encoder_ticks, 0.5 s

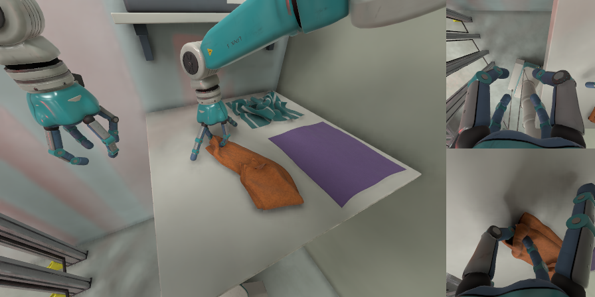R joints 82 0 -104 34 -73 73 1, 501 -28 15, -11 -12 -99, -67 -72 16, 13, tips 0 -13 123, 96 0 109, 0 13 124, -96 0 108. L joints 71 56 -84 110 -102 72 43, 414 223 92, 1 0 -100, 89 -46 1, 55, tips 0 34 123, 34 0 123, 0 -34 123, -34 0 124. Torso joints 498. Base. Head -6 42. Camera 159 -9 298, 74 -8 -67, -10 -99 0
2979,2044,862,2429,1213,2876,2054,13,0,-13,123,96,0,109,0,13,124,-96,0,108,2855,2686,1087,3298,893,2872,2533,55,0,34,123,34,0,123,0,-34,123,-34,0,124,498,0,0,2048,1980,2527

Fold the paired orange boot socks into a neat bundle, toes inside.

2977,2043,861,2425,1212,2875,2053,0,0,-4,123,96,0,109,0,8,123,-96,0,109,2855,2685,1088,3297,893,2871,2532,55,0,34,123,34,0,124,0,-34,123,-34,0,124,498,0,0,2048,1980,2526
